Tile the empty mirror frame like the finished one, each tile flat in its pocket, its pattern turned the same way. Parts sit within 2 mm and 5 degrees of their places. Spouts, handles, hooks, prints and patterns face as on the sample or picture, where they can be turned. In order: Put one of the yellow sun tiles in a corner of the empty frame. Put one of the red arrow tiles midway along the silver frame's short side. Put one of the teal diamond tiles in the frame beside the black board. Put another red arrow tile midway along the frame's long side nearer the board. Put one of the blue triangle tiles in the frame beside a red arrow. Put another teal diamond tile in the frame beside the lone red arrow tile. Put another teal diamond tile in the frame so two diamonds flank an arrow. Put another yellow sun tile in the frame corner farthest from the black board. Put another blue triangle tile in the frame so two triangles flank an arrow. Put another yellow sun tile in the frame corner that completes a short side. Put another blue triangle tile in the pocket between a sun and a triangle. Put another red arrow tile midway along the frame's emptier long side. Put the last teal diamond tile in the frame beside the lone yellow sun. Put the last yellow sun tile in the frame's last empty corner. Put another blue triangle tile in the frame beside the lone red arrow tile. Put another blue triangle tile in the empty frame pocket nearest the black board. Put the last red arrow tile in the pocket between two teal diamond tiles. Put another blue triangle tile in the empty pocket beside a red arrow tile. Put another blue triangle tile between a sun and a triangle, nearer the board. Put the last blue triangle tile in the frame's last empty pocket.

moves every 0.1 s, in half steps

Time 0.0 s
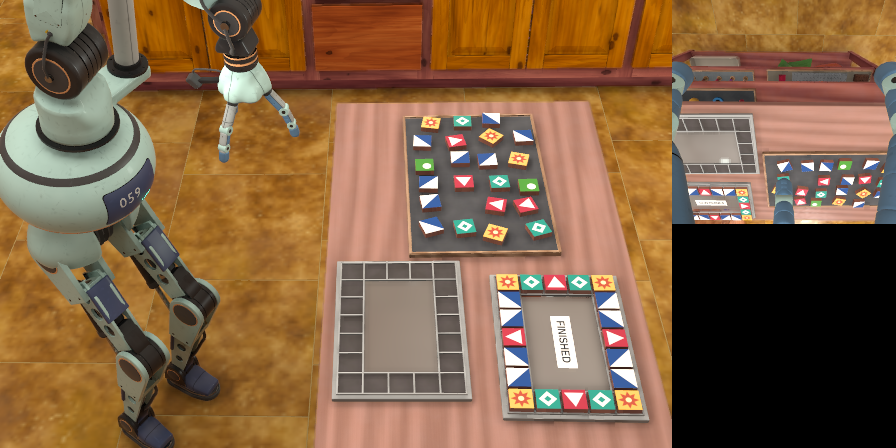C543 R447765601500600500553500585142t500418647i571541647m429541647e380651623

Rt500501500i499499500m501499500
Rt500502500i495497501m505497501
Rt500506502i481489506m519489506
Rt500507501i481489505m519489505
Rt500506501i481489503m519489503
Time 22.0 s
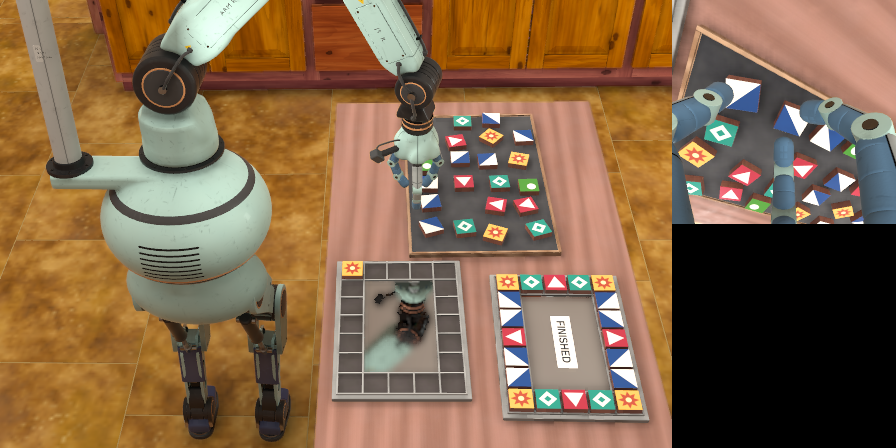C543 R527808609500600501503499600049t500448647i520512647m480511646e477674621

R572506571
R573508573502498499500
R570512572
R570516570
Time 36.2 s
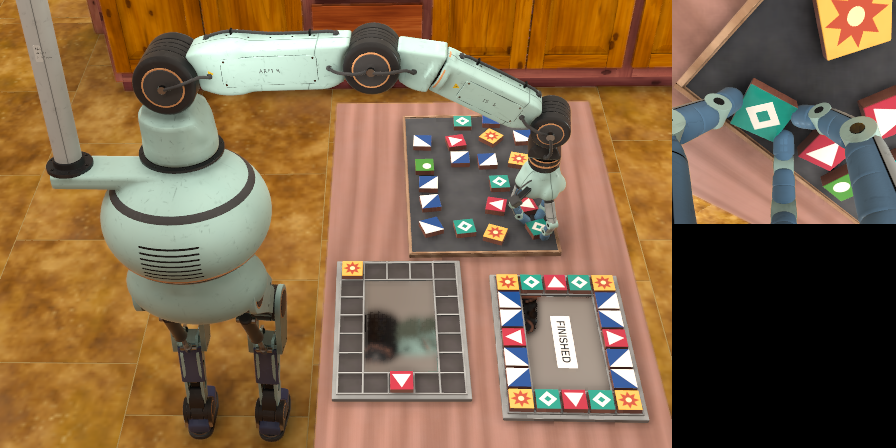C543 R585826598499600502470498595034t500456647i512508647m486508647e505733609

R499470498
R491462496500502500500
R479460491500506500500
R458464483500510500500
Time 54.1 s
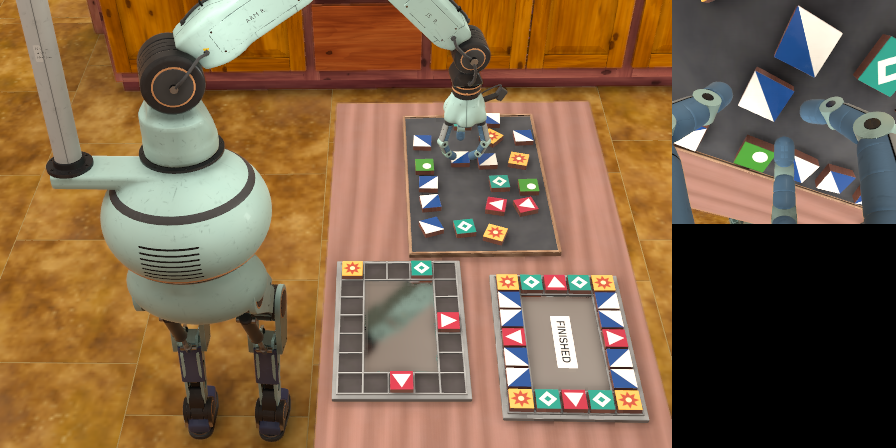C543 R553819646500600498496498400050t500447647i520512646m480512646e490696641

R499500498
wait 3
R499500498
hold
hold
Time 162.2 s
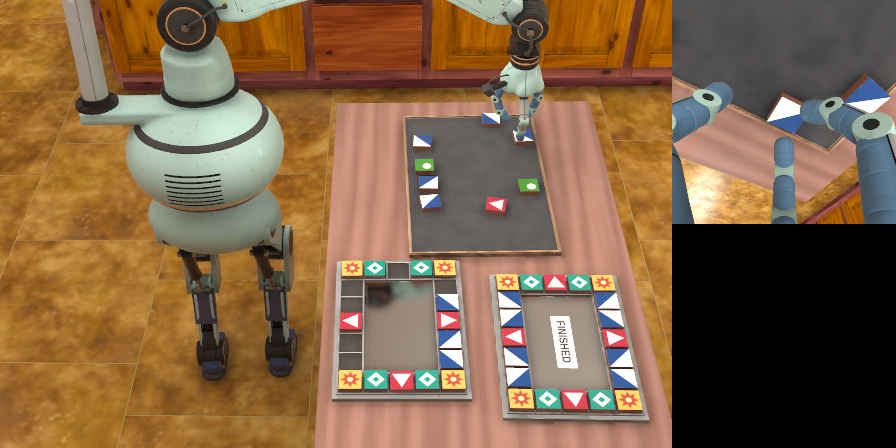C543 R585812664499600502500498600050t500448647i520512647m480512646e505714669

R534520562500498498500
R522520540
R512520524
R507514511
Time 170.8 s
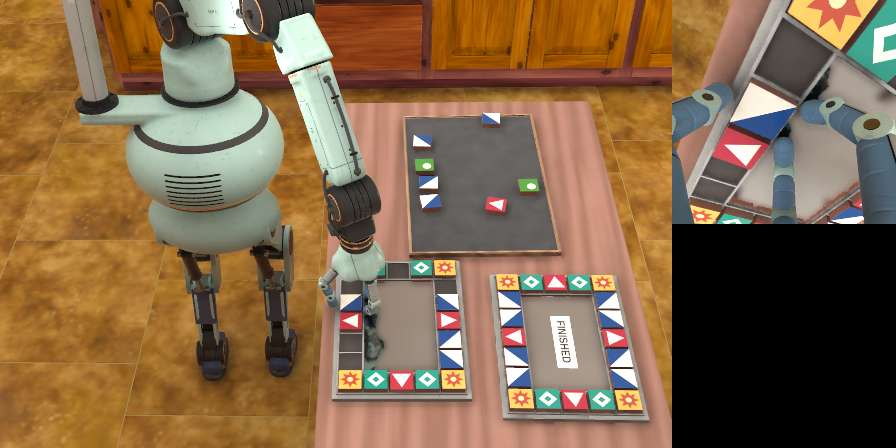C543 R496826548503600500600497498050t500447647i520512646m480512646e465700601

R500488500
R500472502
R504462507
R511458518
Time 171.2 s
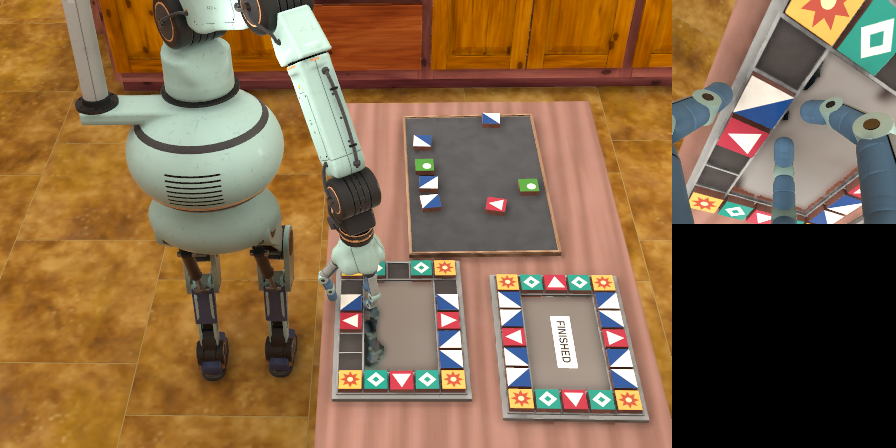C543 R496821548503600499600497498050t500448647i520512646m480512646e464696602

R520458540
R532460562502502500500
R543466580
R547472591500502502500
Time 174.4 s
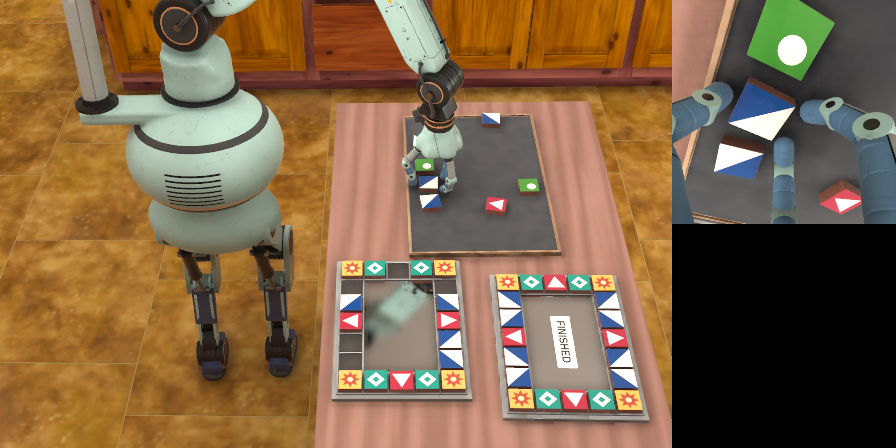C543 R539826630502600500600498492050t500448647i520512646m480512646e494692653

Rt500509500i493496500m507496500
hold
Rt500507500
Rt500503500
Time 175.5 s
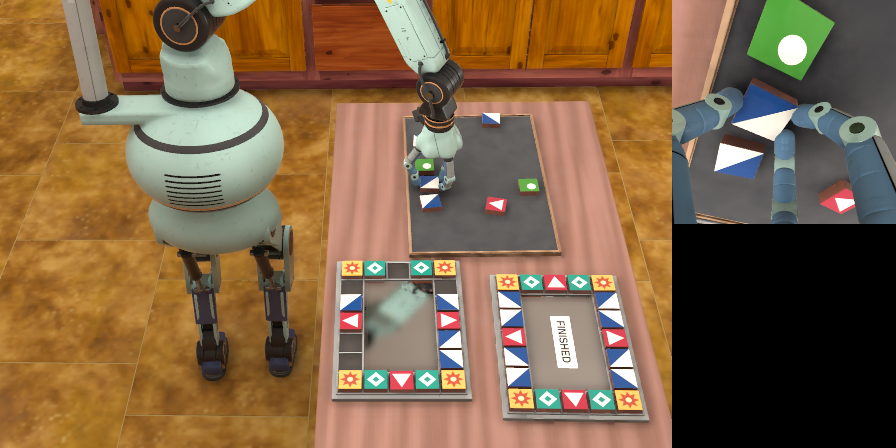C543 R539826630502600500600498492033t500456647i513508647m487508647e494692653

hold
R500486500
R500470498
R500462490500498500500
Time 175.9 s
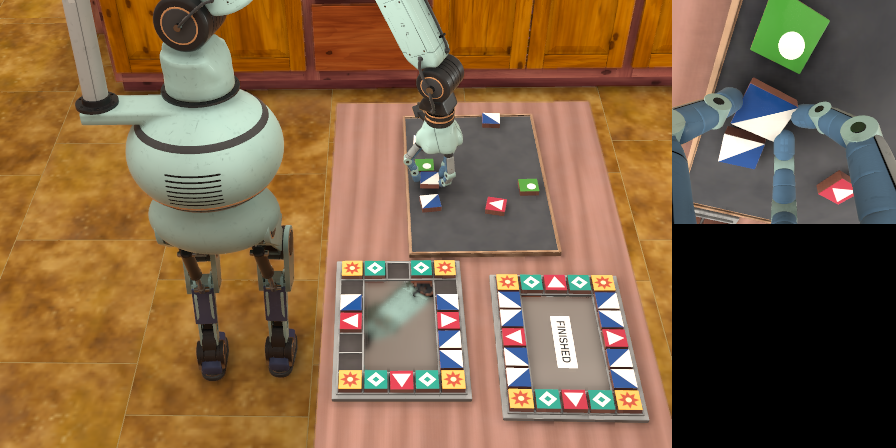C543 R539822630502600500600498492033t500456647i513508646m487508646e492690654

R501462477
R502466456
R503470435
R502478417500498500500
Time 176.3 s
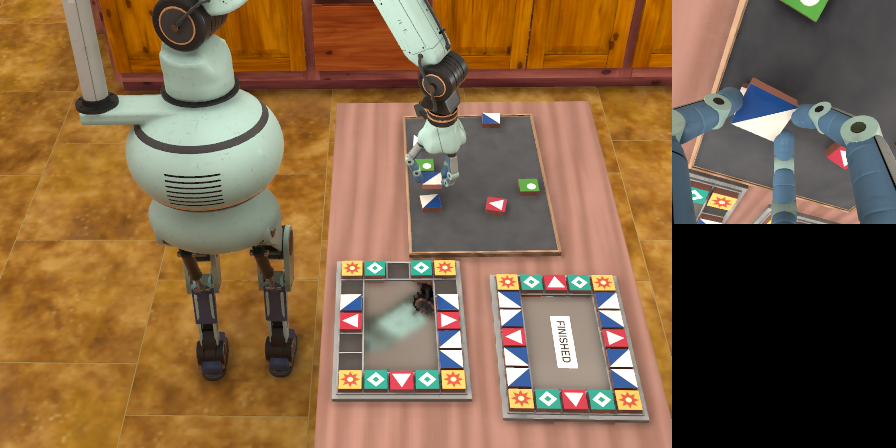C543 R539815619502600500600498493033t500456647i513508646m487508646e489686649

R502484407
R501490403
R500496401500498500500
R503500403
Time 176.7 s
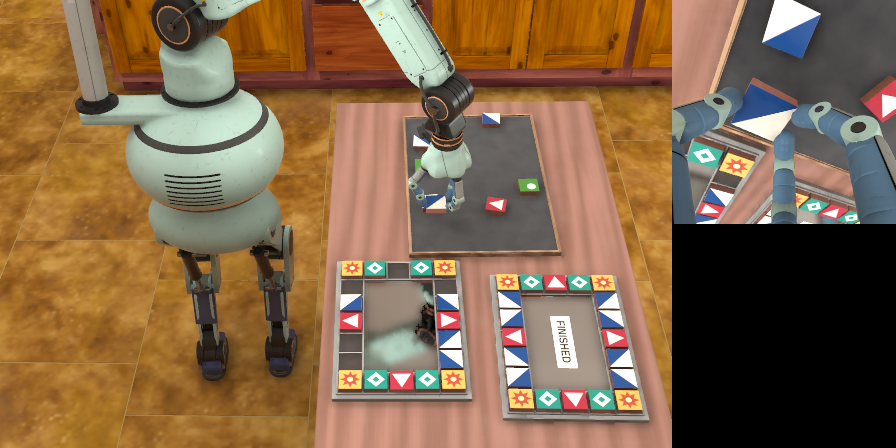C543 R539813600502600501600498494033t500456647i513508646m487508646e487690637

R503502403498498500500
R503506403
R503510403
R501514403500498498500
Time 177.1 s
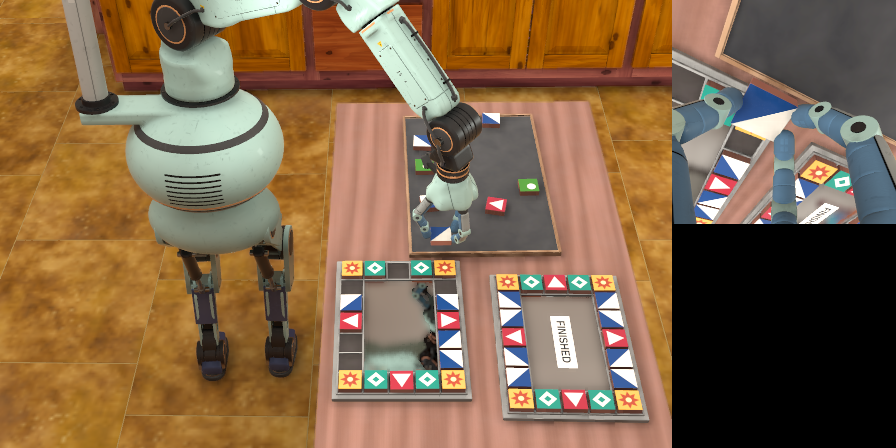C543 R540815576502600501600498495033t500456647i513508646m487508646e486699624

R502518407
R501522421
R501524438498498500500
R502524460
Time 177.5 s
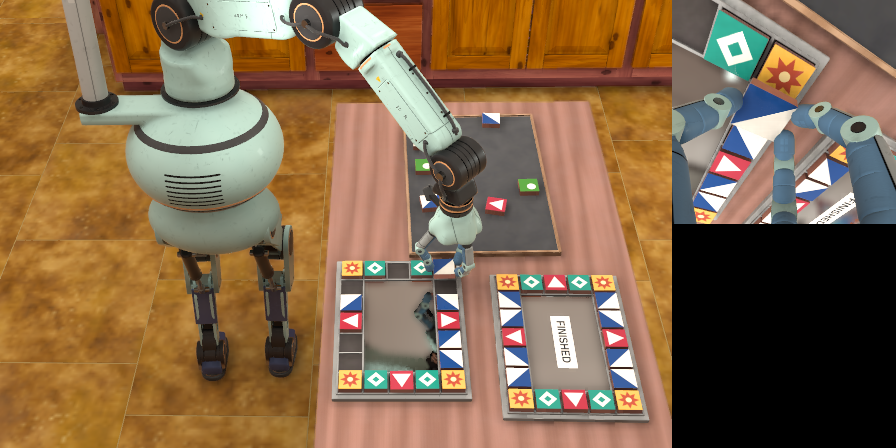C543 R540820560502600501600498497033t500456647i513508646m487508646e485711613

R501522479
R500514492
hold
hold
R502500493
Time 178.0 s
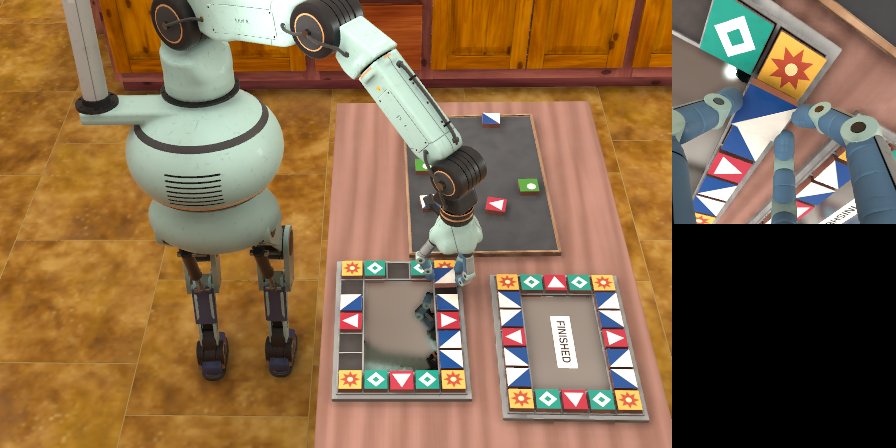C543 R540822559502600500600498497033t500456647i513508646m487508646e486715612

R505502488
R504508491
R501514498
R500514500
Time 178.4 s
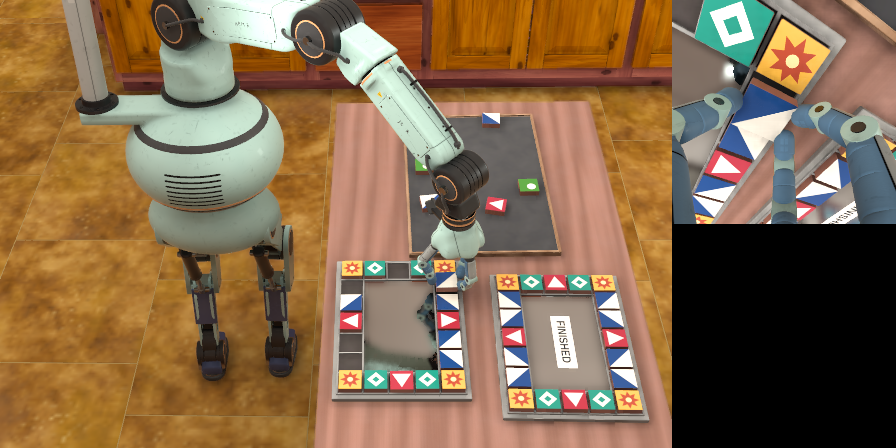C543 R541824557502600500600498497033t500456647i513508646m487508646e486718610

R500512500
R500510500
R500508500
hold
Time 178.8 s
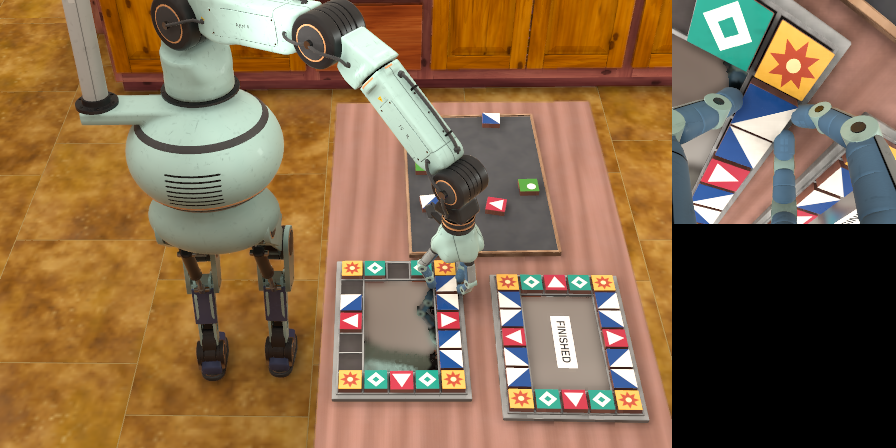C543 R541826557502600500600498497033t500456647i513508646m487508646e486720610

hold
hold
Rt500486499i509505499m491505499
Rt500477498i508504499m492504499
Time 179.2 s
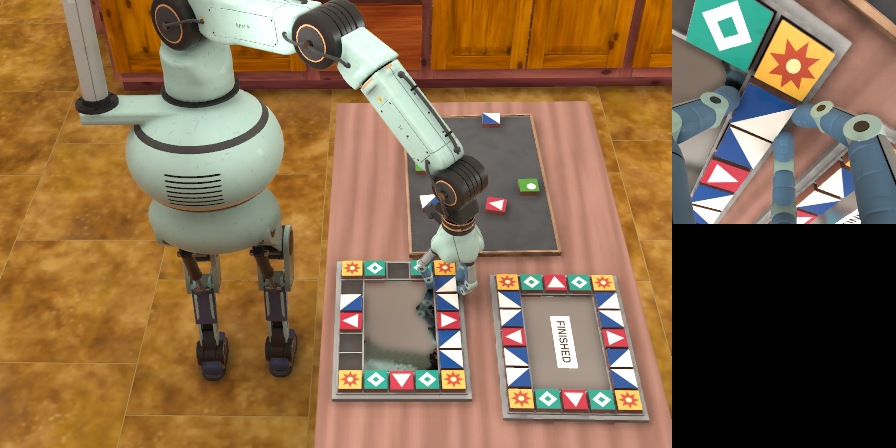C543 R541826557502600500600498497043t500449646i516509645m484509645e486720610

Rt500473497i508505499m492505499
Rt500496500i504503501m496503501
Rt500510501i500501501m499501501
Rt500514502i499499501m501499501
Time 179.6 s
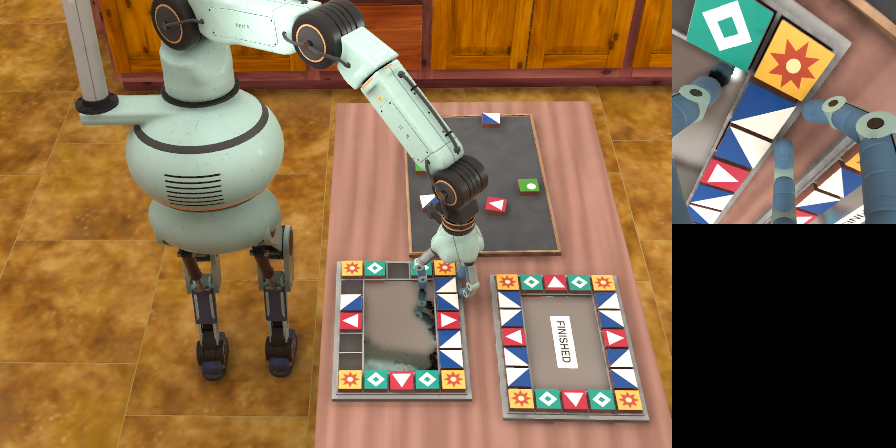C543 R541826557502600500600498497056t500441646i521512646m478513646e486720610

Rt500509501
hold
hold
hold
R500486500
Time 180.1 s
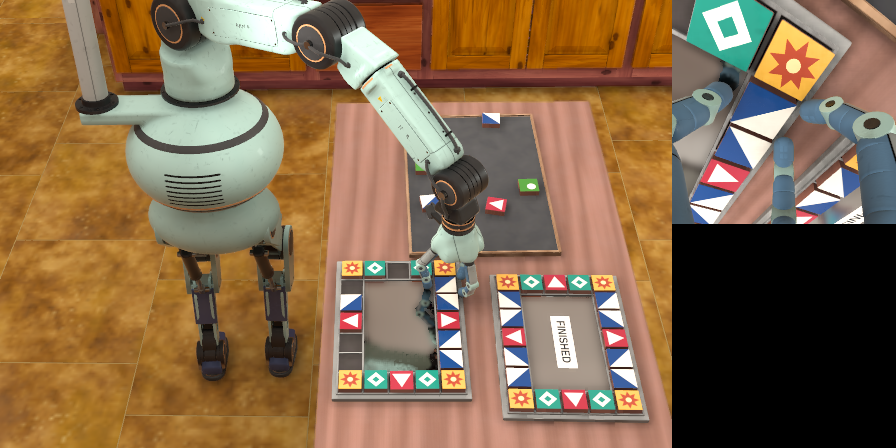C543 R541826557502600500600498497050t500447647i520511646m480511646e486720610

R500472502500502500500
R501464506
R508460515500504500500
R520456532500506500500
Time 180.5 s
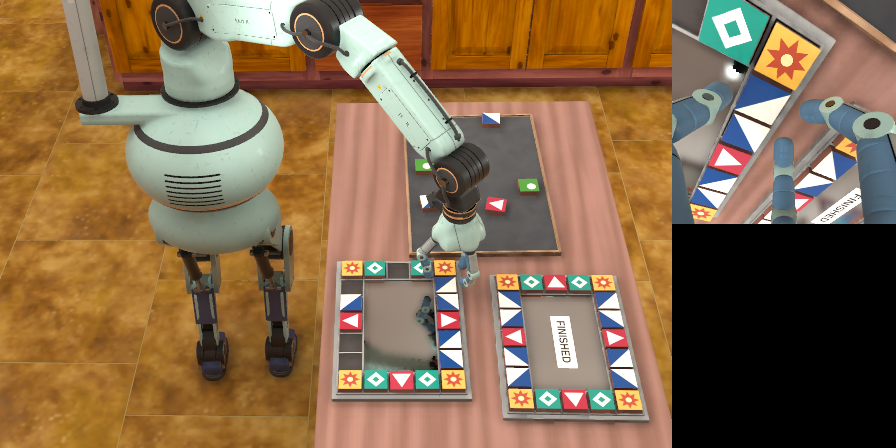C543 R542819558502600500600498495050t500447647i520511646m480511646e486714612

R530458552500506500500
R540468570500508500500
R547476583500508500500
R550486586500508500500
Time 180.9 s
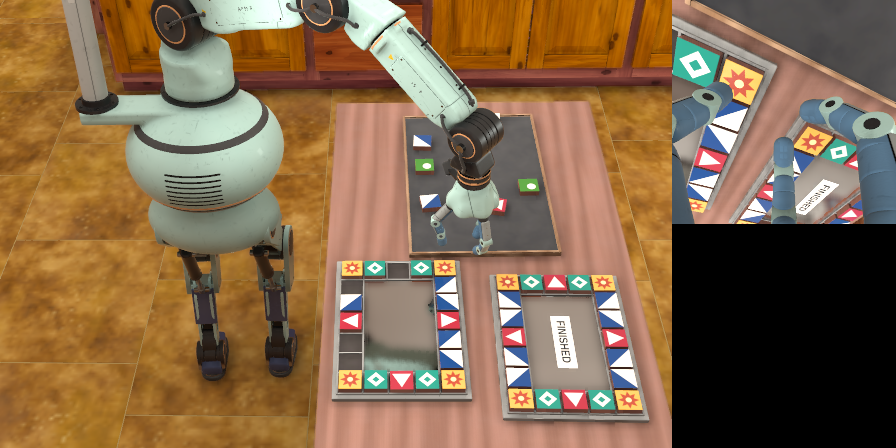C543 R550811573502600499599497489050t500447647i520511646m480511646e489707621

R553492588502508500500
R551500588502508500500
R551504588500508500500
R551510590500508500500
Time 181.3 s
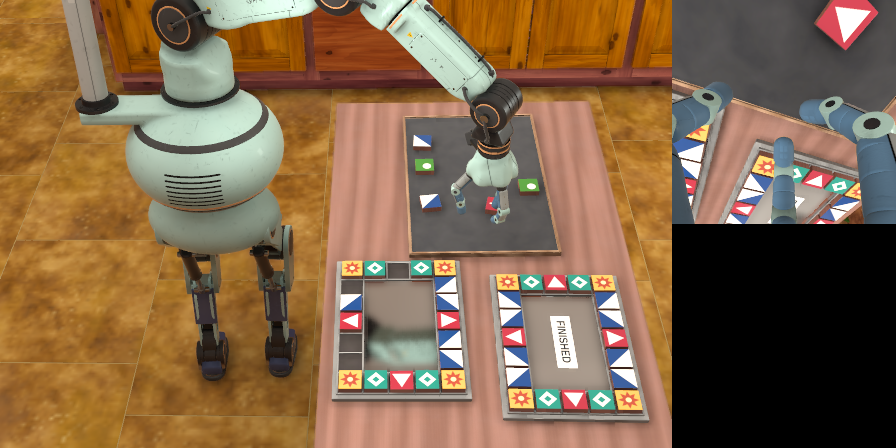C543 R561811592502600499599497483050t500447647i520511646m480511646e495706633

R550516584502508500500
R543522572502508500500
R532526556500508500500
R521526536500506500500
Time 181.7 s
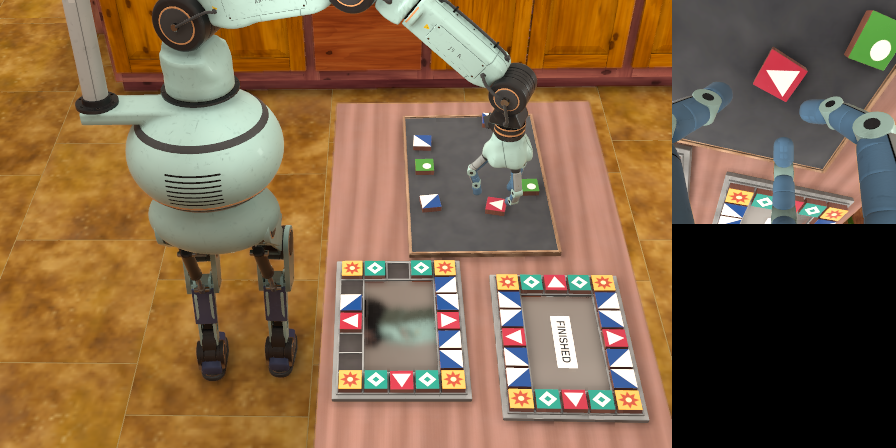C543 R571815608502600499597498477050t500447647i520511646m480511646e500711641

R513524519502504500500
R506516507
hold
hold
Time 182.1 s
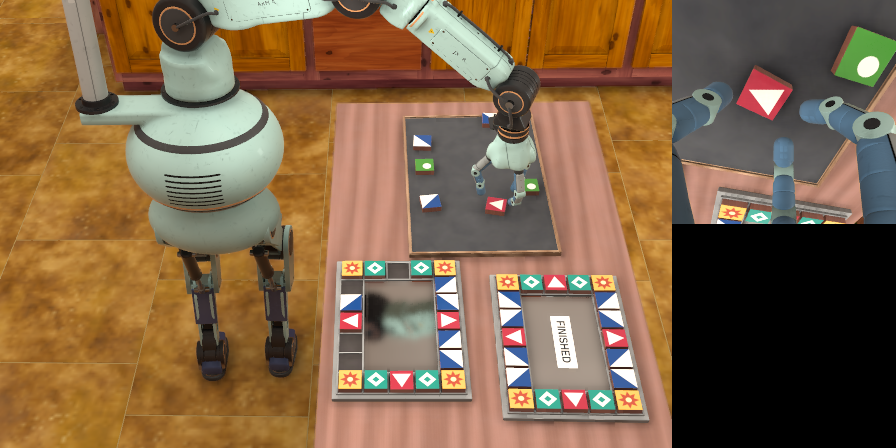C543 R572819610502600500597498475050t500447647i520511646m480511646e501714642

hold
R500514498
R500528498
R500532500
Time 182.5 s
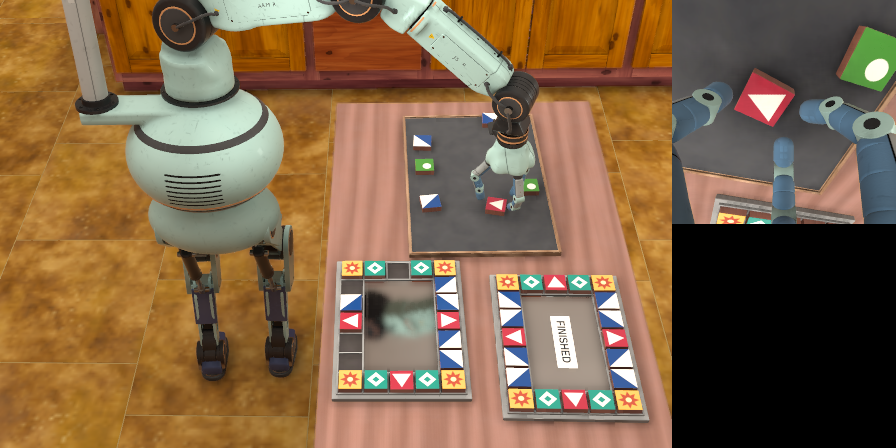C543 R572822610502600500597498475050t500447647i520511646m480511646e502716641

R500526500
R500520500
R500512500
hold
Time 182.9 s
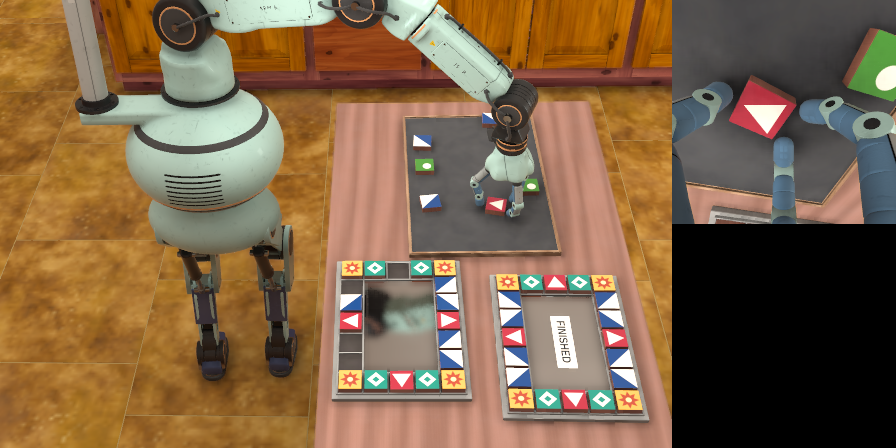C543 R572826610502600500597498475050t500447647i520511646m480511646e503719641

R500502500
hold
hold
Rt500510500i493496501m507496501
hold
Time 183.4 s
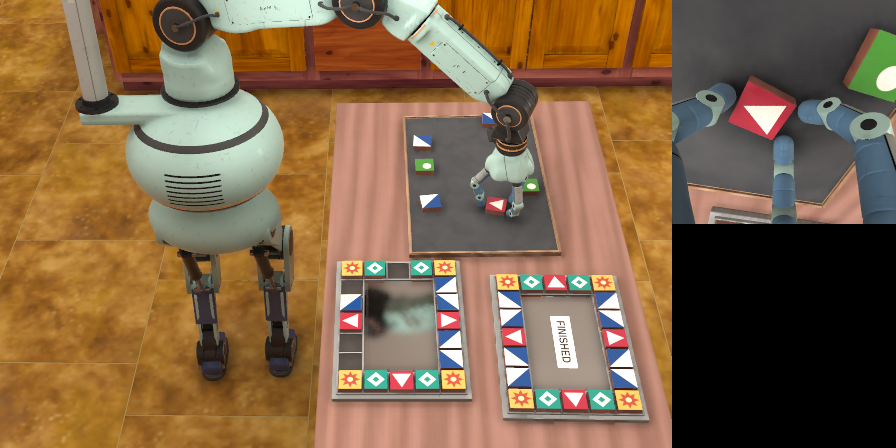C543 R572826610502600500597498475042t500453647i518510647m483510647e503719641

Rt500507500i494497500m506497500
Rt500503499
Rt500505499i496498498m503498498
Rt500506499i495497498m504497498
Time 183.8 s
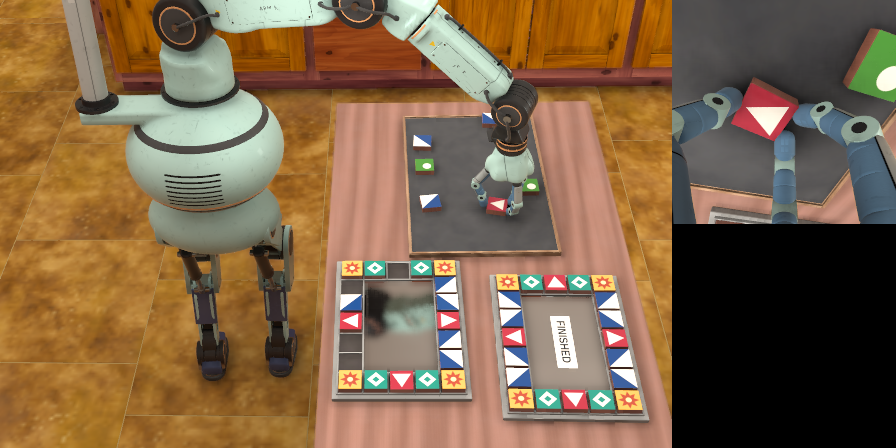C543 R572826610502600500597498475035t500456647i513509647m486509647e503719641

Rt500507499i495495497m504496497
Rt500508499m504495497
Ri498494498m503494498
Rt500509499i499494498m501494498
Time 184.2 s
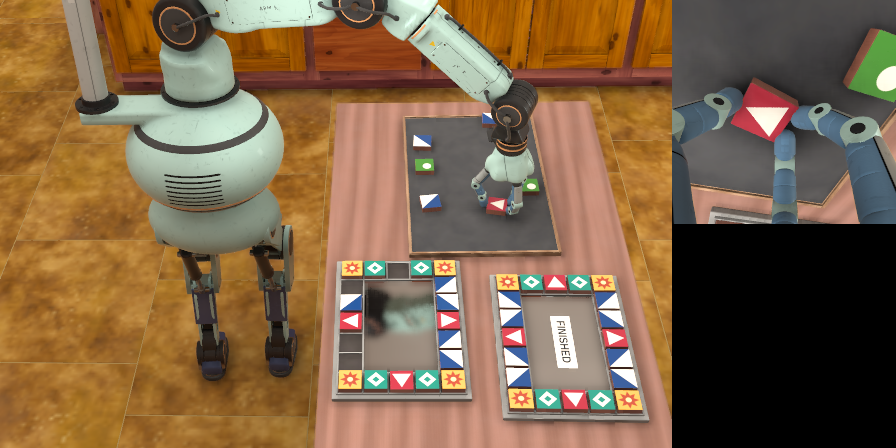C543 R572826610502600500597498475033t500456647i512508646m488508646e503719641

hold
hold
R500484500
R500468500500502500500
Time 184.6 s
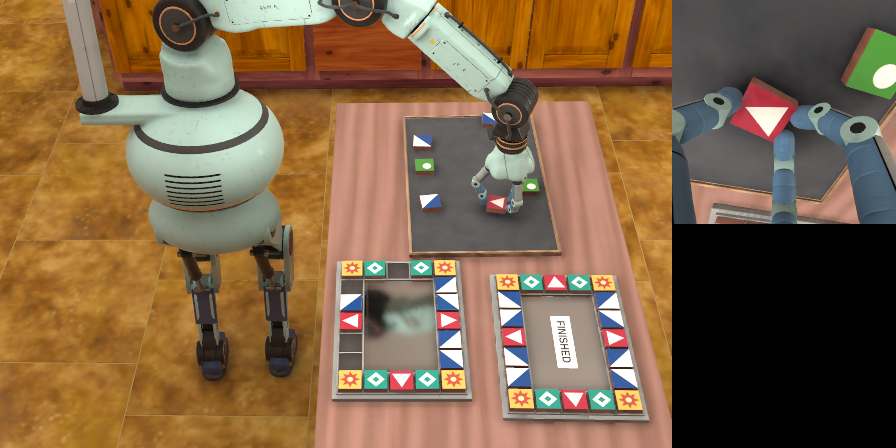C543 R572824610502600500597498475033t500456647i512508646m488507646e502718641

R495464495500508500500
R487468491500516500500
R474470480500526500500
R459474469500532500500
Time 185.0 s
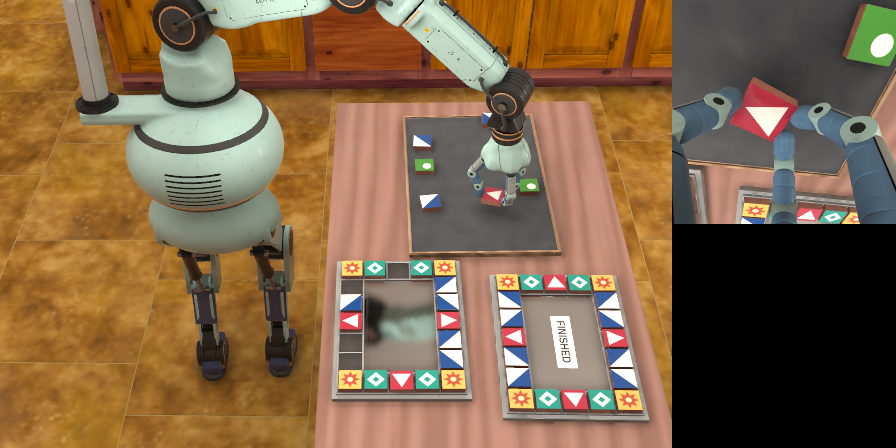C543 R568817607503600499592497461033t500456647i512508646m488507646e500711641

R449478459500534502500
R441482455500536502500
R441488453500536500500
R438492451500534500500
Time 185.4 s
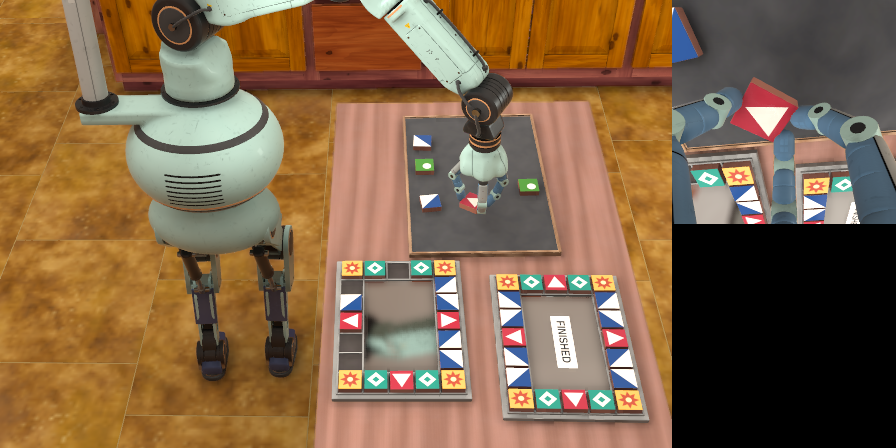C543 R555814597502600499578498438033t500456647i512508646m488507646e494702636

R438494451500534502500
R438496451499536502500
R437500452499536502500
R439502453500534500500
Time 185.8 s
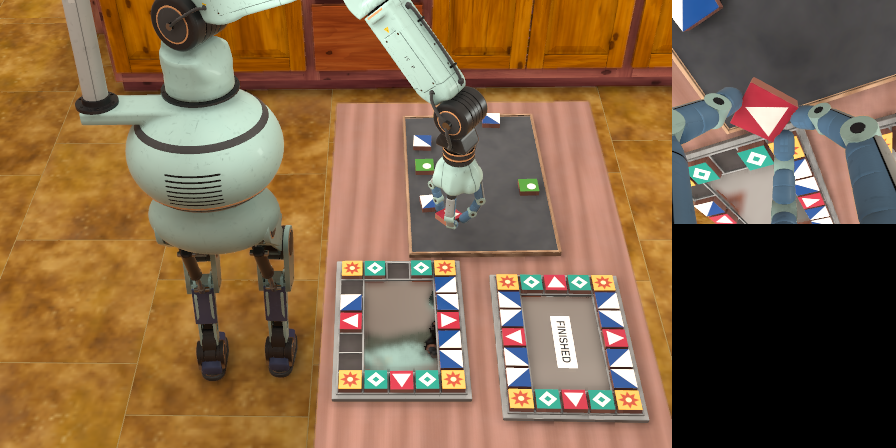C543 R542813586501600498559498419033t500456647i512508646m488507646e488696630

R438504451500534500500
R438506449500536500500
R438508451500536502500
R438510451500536502500
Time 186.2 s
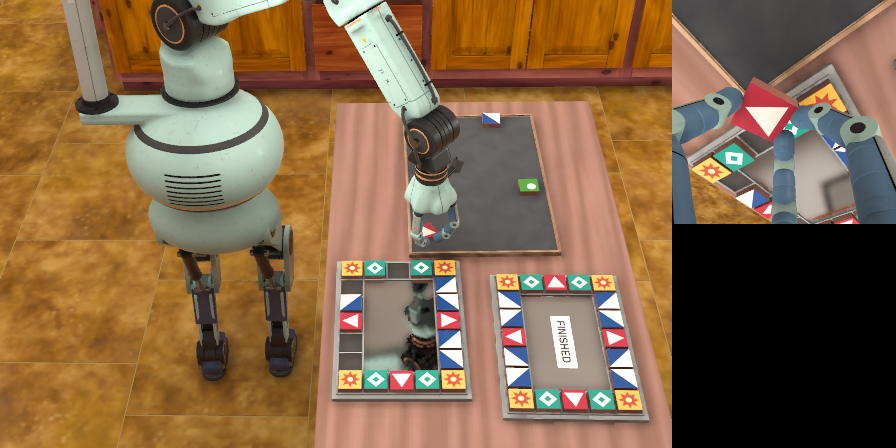C543 R528815576501600499535498406033t500456647i512508646m488507646e482694623

R441514453500534500500
R443518454498534500500
R452522463498534500500
R462522470500534500500
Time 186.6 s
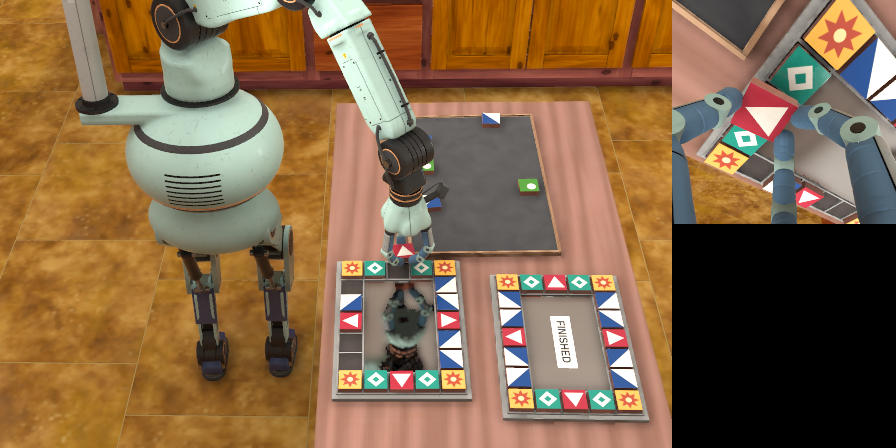C543 R517819567501600498510498400033t500456647i512508646m488507646e477694616

R474522480500528500500
R487518489500520502500
R495510497
R500504500498504500500
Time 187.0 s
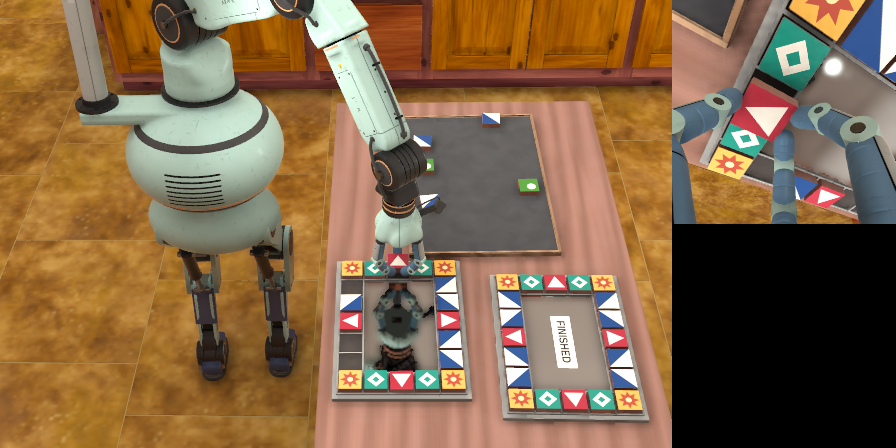C543 R514822565500600498497498400033t500456647i512508646m488507646e477696613

hold
hold
R500508500500498500500
R500516500
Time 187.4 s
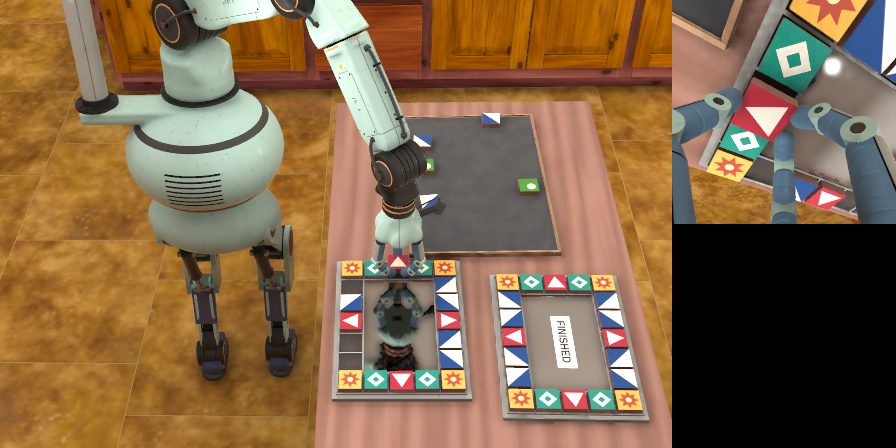C543 R514823565500600498497498400033t500456647i512508646m488507646e477697613

R502516500
R502512500
R500508500
hold
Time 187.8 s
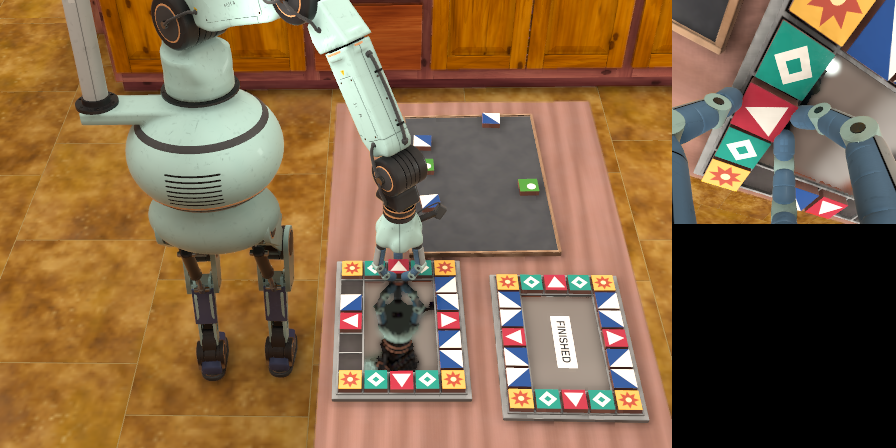C543 R514826565500600497497497400033t500456647i512508646m488507646e478699612

R500502500
hold
hold
hold
Rt500486500i508504499m492504499
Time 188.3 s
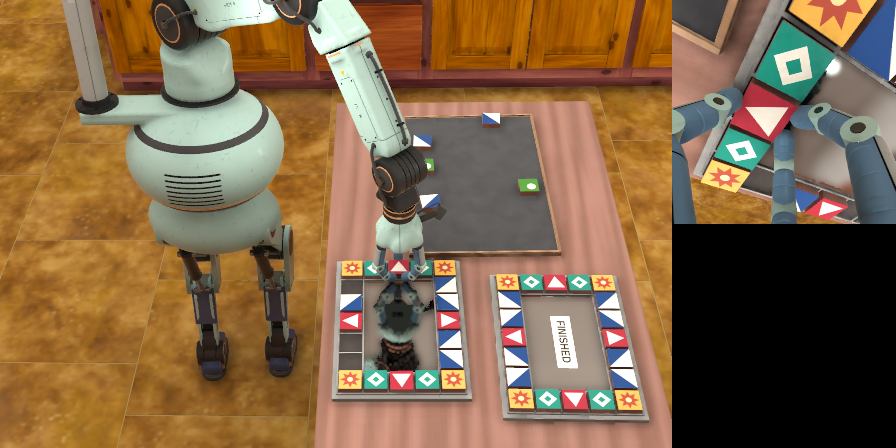C543 R514826565500600498497498400033t500456647i512508646m488507646e478699612

Rt500477498
Rt500474497i508505499m493505499
Rt500496499i506504501m494504501
Rt500510501i502501502m498501502
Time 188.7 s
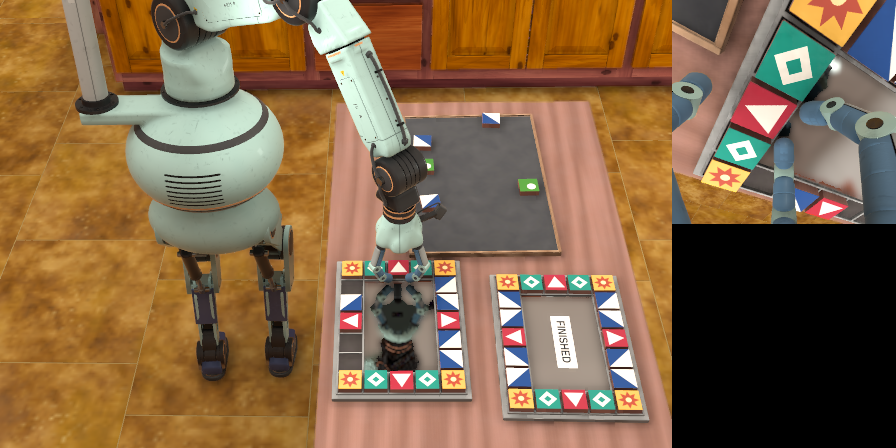C543 R514826565500600498497498400060t500433645i520512645m480512644e478699612

Rt500514502i500500502m500500502
Rt500509501i498499501m502499501
hold
hold
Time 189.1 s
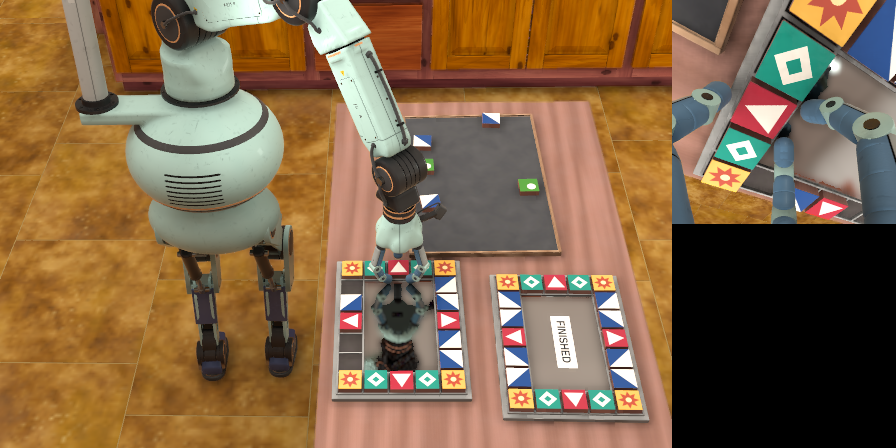C543 R514826565500600498497498400050t500447647i520512647m480512646e478699612

hold
hold
R500488500
R500472500
R501462506502498500500
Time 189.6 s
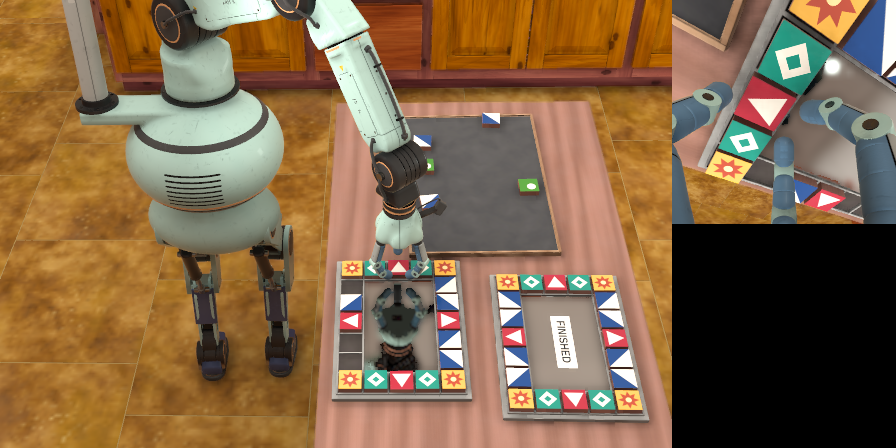C543 R514822565500600498498498400050t500447647i520512647m480511646e477697613

R505458513
R515456533500496500500
R524456554500496500500
R533464574500494500500
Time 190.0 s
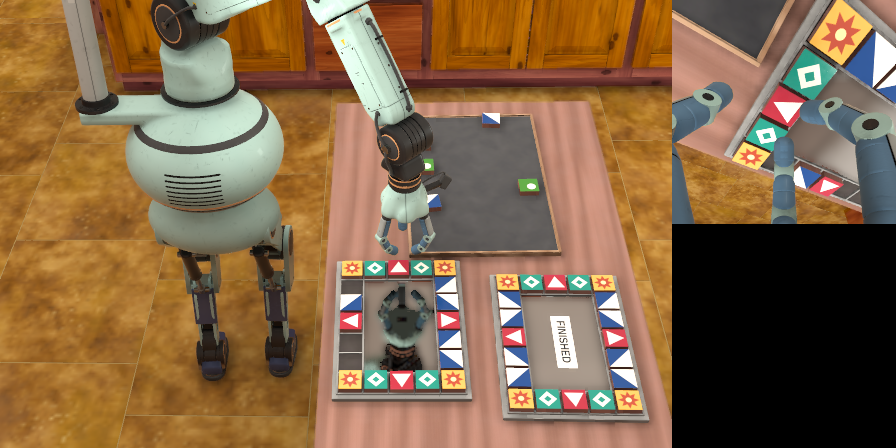C543 R518813574500600498500498400050t500447647i520512647m480512646e476689620

R538478587500494500500
R542488593500494500500
R540498593
R540508593502496500500
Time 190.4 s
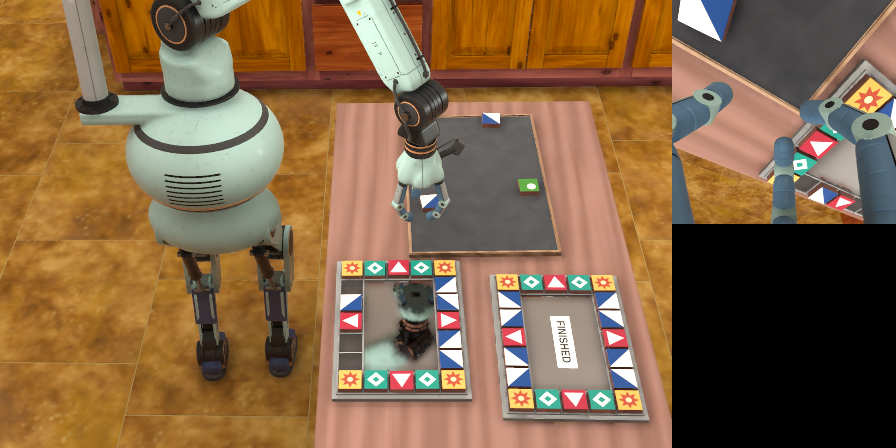C543 R527811594500600497504497400050t500447647i520512647m480512646e481684632

R541516591502494500500
R533524576500494500500
R527528559500494500500
R517528537
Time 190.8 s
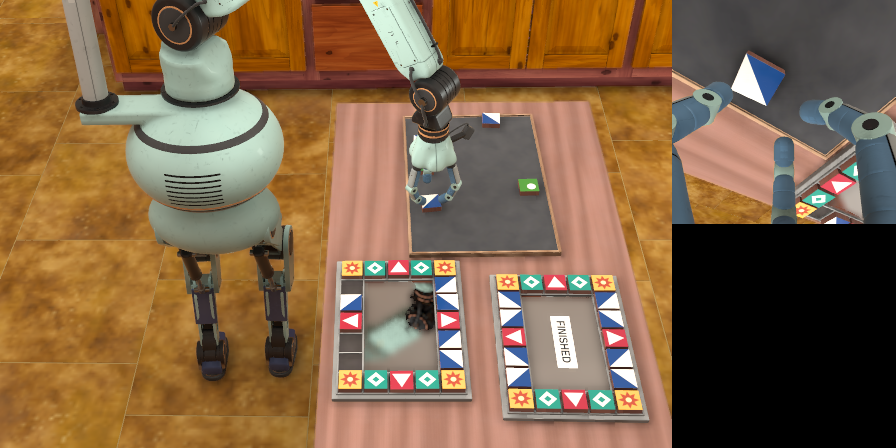C543 R534816609500600497509497400050t500447647i520512647m480511646e486686642

R509524518502498500500
R502516508
R500506502
hold
hold
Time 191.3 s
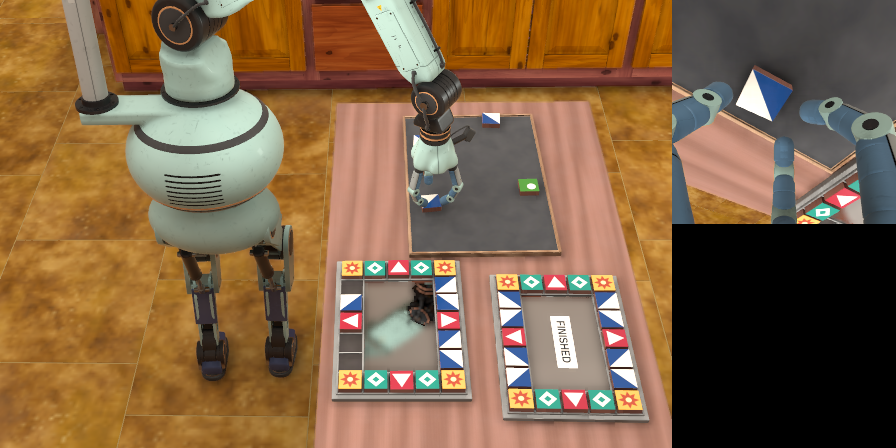C543 R534819611500600498509498400050t500447647i520512647m480511646e488688643

R500512500
R500524500500498500500
R500528500
R500526500
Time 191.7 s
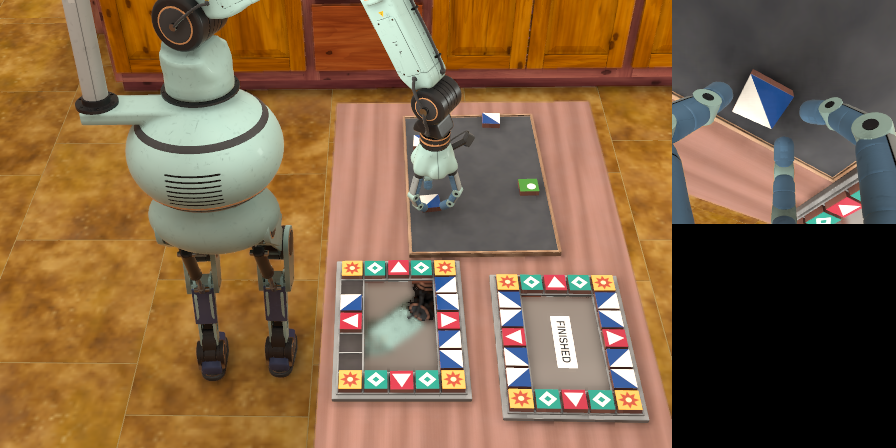C543 R534823611500600498510498401050t500447647i520512647m480511646e490691642

R500518500
R498512500
R498508500
hold
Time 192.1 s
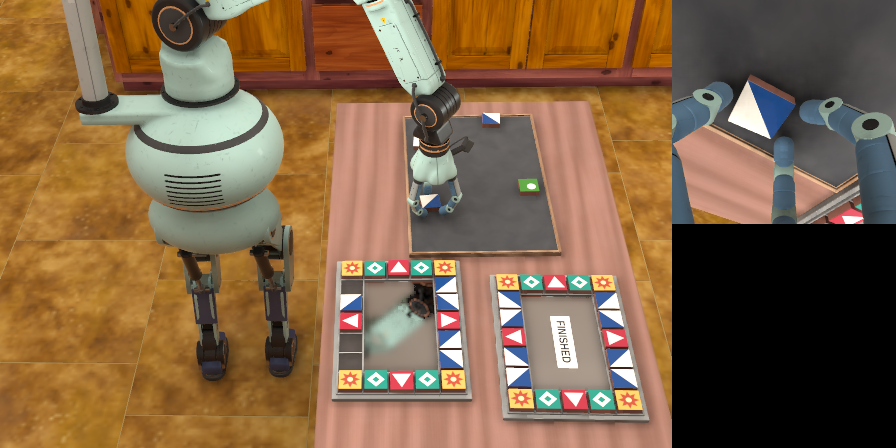C543 R534826611500600498510498401050t500447647i520512647m480511646e491693641

hold
hold
Rt500510500i494496500m506496500
hold
Rt500507500
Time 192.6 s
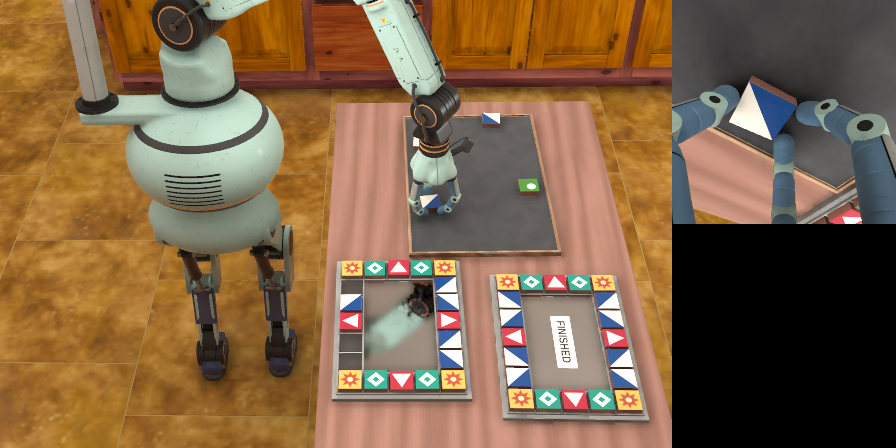C543 R534826611500600498510498401039t500454647i516509647m484509647e491693641

Rt500503500i497498500m503498500
Rt500504499i496497499m504498500
Rt500506499i495496499m505497500
Rt500507498i495496498m505496499
